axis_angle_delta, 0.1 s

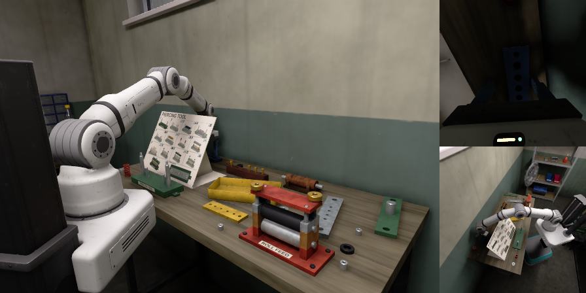R 769 -118 20, -1 0 -100, 71 -70 0, 80. Base. Camera -495 -453 402, 95 20 -25, 20 -98 -5

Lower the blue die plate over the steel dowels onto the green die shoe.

position: 0.0 0.0 -0.4
base: 0.0 0.0 0.0
